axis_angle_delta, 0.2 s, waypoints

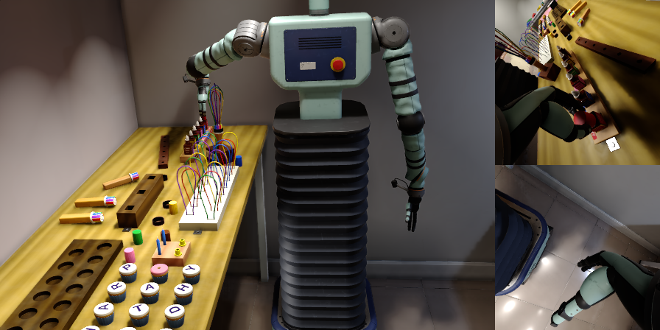R 56 -335 555, -67 24 -70, 64 -27 -72, 81, tips 13 -10 103, 18 89 104, 3 90 105. L 412 506 922, 19 4 -98, 96 20 20, 21, tips 13 -22 104, 21 -56 106, 6 -55 105. Base. Camera -1852 30 1588, 92 12 -37, 10 -99 -6

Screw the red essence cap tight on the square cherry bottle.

right position: 0.0 0.0 0.0; thumb: 0.0 0.0 0.0; index: 0.0 0.0 0.0; middle: 0.0 0.0 0.0
left position: 0.1 0.0 0.2; rotation: 0.00 0.00 1.00 13.5; gripper: 2.3; thumb: 0.0 0.2 0.0; index: 0.0 -0.1 0.0; middle: 0.0 -0.2 0.0
base: 0.0 0.0 0.0
